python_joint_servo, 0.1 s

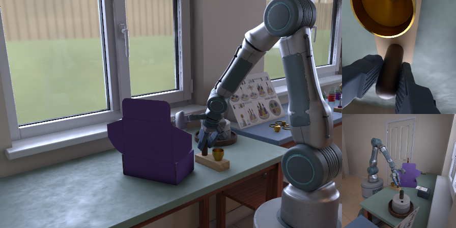R joints -16 8 133 -40 11 51, 506 106 73, 52 3 -86, -4 100 1, 23. Torso joints 10. Base. Camera -608 656 516, 91 -34 -24, -36 -93 -3
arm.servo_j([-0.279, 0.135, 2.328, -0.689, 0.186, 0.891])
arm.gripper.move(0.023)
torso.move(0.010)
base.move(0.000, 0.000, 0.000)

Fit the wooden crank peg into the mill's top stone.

arm.servo_j([-0.276, 0.092, 2.304, -0.512, 0.240, 0.708])
arm.gripper.move(0.012)
